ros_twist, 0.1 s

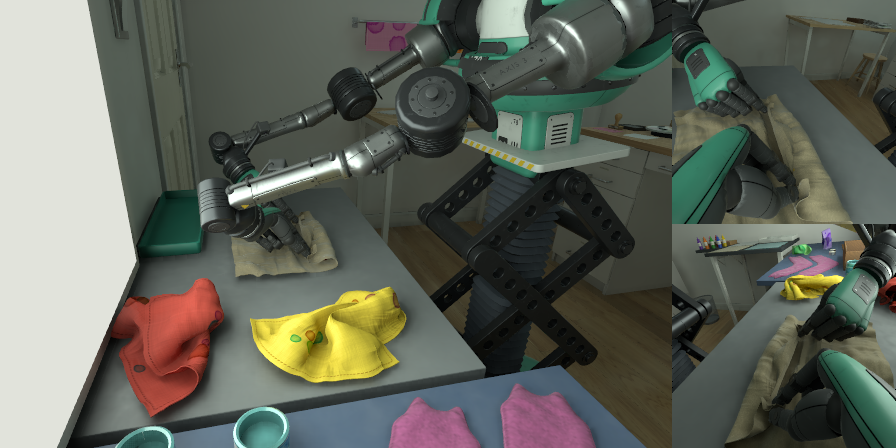R 456 -121 745, -67 0 -75, 1 100 0, 0, tips 16 39 125, 19 53 126, 6 45 62, -10 43 56, -22 42 51. L 454 33 743, -67 1 -75, 2 100 -1, 0, tips 15 -38 125, 18 -51 126, 7 -45 63, -10 -43 56, -22 -42 51. Base. Camera 562 718 1089, -22 -89 -39, -97 23 2

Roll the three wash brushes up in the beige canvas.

right_twist: {linear: {x: 0.002, y: -0.007, z: 0.004}, angular: {x: 0.00, y: 0.00, z: 0.00}}
right_gripper: {position: 0.000}
right_thumb: {thumb_x: -0.006, thumb_y: -0.078, thumb_z: 0.021}
right_index: {index_x: -0.007, index_y: 0.072, index_z: 0.025}
right_middle: {middle_x: 0.000, middle_y: 0.003, middle_z: 0.024}
right_ring: {ring_x: 0.002, ring_y: -0.001, ring_z: 0.022}
right_little: {little_x: 0.000, little_y: 0.000, little_z: 0.000}
left_twist: {linear: {x: 0.003, y: 0.008, z: 0.001}, angular: {x: 0.00, y: 0.00, z: 0.00}}
left_gripper: {position: 0.000}
left_thumb: {thumb_x: -0.006, thumb_y: 0.069, thumb_z: 0.019}
left_index: {index_x: -0.014, index_y: -0.074, index_z: 0.025}
left_middle: {middle_x: 0.000, middle_y: -0.002, middle_z: 0.024}
left_ring: {ring_x: 0.002, ring_y: 0.001, ring_z: 0.023}
left_little: {little_x: 0.003, little_y: 0.005, little_z: 0.015}
cmd_vel: {linear: {x: 0.000, y: 0.000}, angular: {z: 0.00}}
